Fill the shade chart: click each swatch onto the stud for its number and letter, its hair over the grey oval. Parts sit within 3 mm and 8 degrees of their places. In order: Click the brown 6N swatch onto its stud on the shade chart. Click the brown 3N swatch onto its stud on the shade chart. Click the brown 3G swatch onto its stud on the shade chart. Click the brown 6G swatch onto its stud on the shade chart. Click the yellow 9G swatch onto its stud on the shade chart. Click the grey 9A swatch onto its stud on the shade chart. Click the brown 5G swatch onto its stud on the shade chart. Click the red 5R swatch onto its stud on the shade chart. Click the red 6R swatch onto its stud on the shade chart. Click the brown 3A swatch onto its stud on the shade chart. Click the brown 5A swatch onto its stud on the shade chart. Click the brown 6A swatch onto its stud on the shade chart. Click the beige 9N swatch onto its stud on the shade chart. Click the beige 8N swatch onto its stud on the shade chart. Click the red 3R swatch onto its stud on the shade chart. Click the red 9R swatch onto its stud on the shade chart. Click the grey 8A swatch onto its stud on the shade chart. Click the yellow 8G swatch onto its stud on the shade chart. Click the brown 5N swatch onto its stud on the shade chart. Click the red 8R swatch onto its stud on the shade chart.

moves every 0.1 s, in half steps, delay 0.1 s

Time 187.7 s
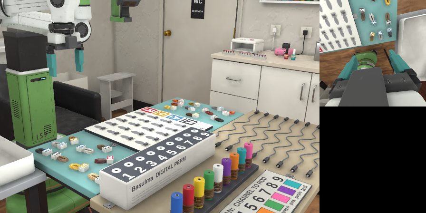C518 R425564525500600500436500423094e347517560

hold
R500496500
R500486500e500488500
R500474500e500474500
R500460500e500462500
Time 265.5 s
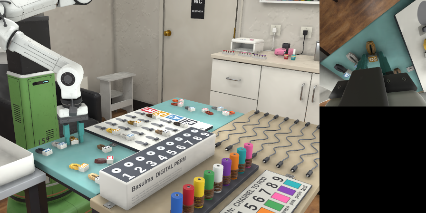C518 R429624521500600500589500546037e359520540

hold
hold
hold
hold
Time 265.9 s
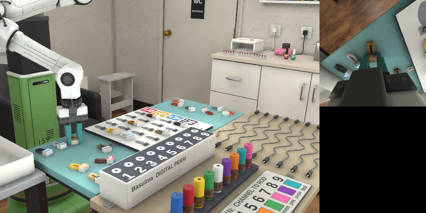C518 R428625521500600500589500546025e359520540

R502476501
R505454504
R518442514500498500500
R538444529500494500500
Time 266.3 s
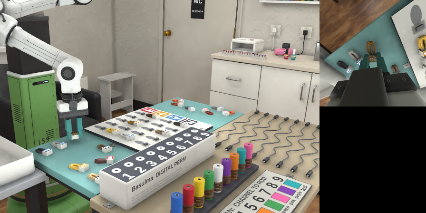C518 R429620521500600500589500546025e358516540

R560452547500490500500
R575464558500486500500
R584478564500484500500
R584488564500484500500
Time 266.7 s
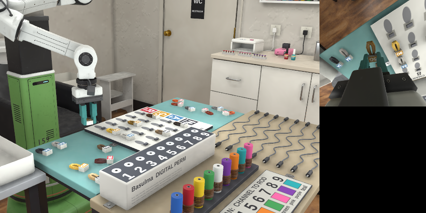C518 R442609531500600500585500553025e363514535

R584494564500484500500
R584498564500484500500e581544469
R585500566500484500500
R583500566500484500500
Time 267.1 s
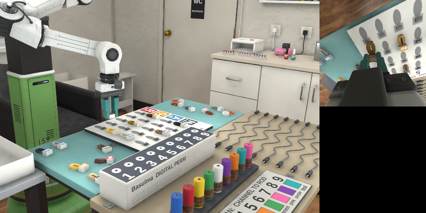C518 R460608545500600499578501563025e379520528

R584504564500482500500
R584510564501482498500
R584518564501484498500
R578526562500486500500
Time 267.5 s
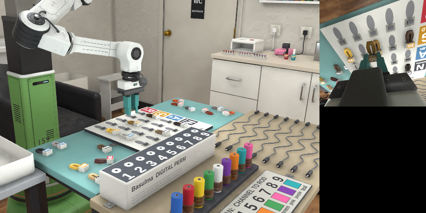C518 R477610558500600500569500572025e400528523

R565532552500488500500
R547534537500492500500
R526528520
R510520507
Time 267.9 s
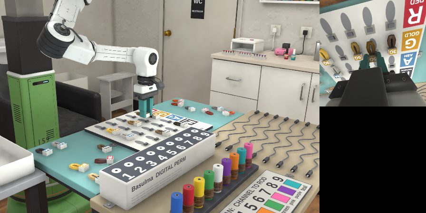C518 R490617568499600500564501577025e418536525

hold
hold
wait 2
R500506500
R499512502
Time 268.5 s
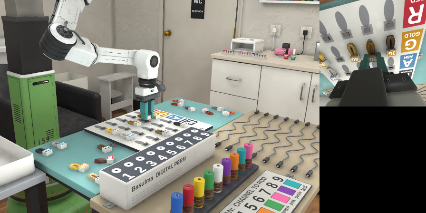C518 R490618568500600500564501577025e420538525

R500512500
R500508500
hold
R499504502
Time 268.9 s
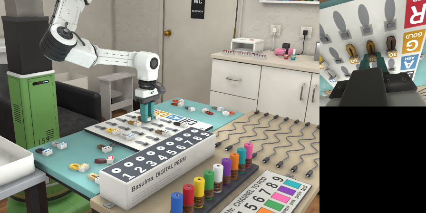C518 R490620568500600500564500577025e420539526

hold
R498506499
R498512499
R500520500
R500528500500500500500e496520509
R500536500
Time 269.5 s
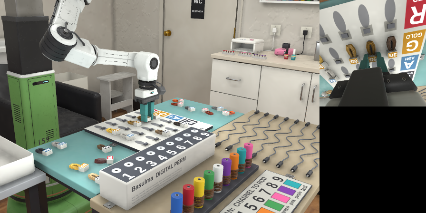C518 R490620568500600500564500577025e420539526

hold
hold
R501500498
hold
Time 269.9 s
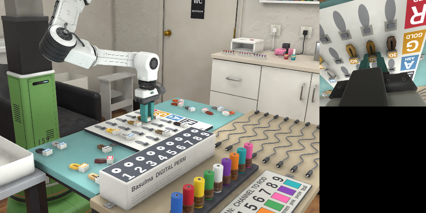C518 R490620568500600500564500577025e419540526

R502498501
hold
hold
R502494501
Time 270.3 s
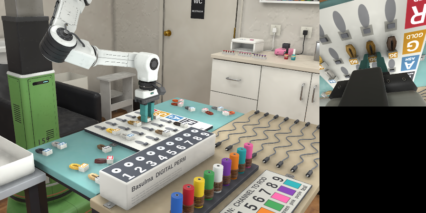C518 R490621568499600500564500577025e419540526

R502488501
R503486499
R500490500500498500500
hold
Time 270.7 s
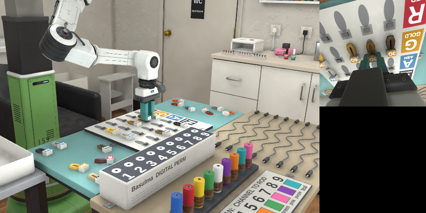C518 R491619568500600500564500577025e419539526

hold
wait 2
R498506499
R498512499501502498500
R498512499
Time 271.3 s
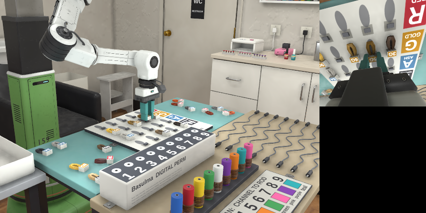C518 R490619568500600500563500577025e419539526

R500510500
hold
hold
R499504502
R497504501
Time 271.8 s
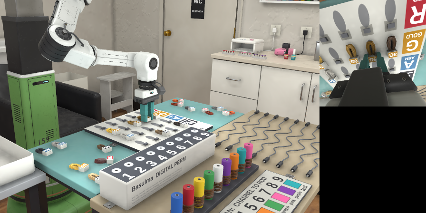C518 R490620568501600500564499577025e419540526

hold
hold
R501498498
hold
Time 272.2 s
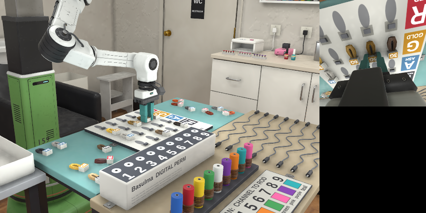C518 R490621568501600500564500577025e418540526

R502500501
hold
hold
R499500502500500500500
R500500500
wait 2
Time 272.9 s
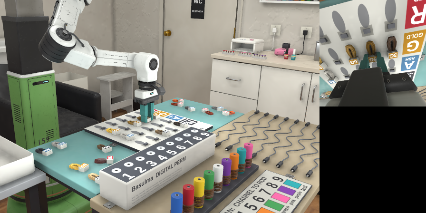C518 R490621568500600500564500577025e419540526

R500508500
R500516500
R500522500
R500528500
hold
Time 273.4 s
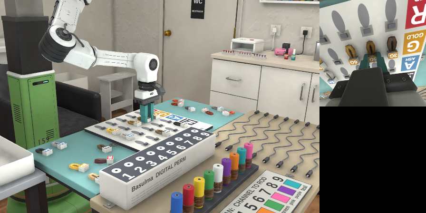C518 R490621568501600500564500577025e419540526

hold
R500514500
R500502500
R500498500
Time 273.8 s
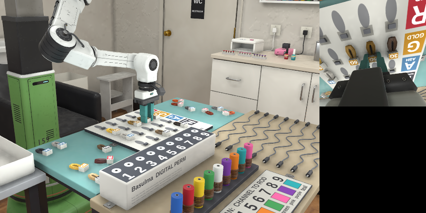C518 R490622568501600500564500577025e419540526

hold
hold
R500498500502500501512
hold
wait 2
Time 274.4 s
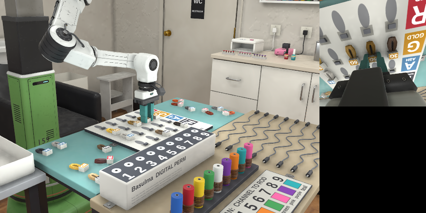C518 R490622568501600500564500577026e419540526

hold
hold
R500500500
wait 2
R500482500500500500514
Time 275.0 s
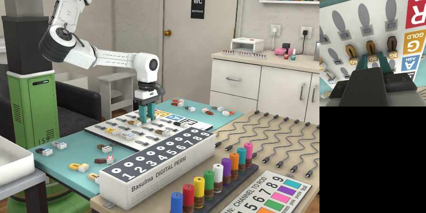C518 R490621568500600500564500577037e419540526

R503464503
R521454513500502500500
R541454526500504500500
R563462540500508500500
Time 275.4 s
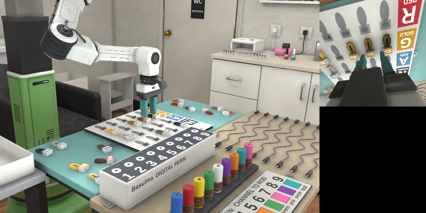C518 R493614570500600501565499576047e420537525

R578470551500510500500
R585482556500512500500
R586490558500512500500
R587494556500512500500
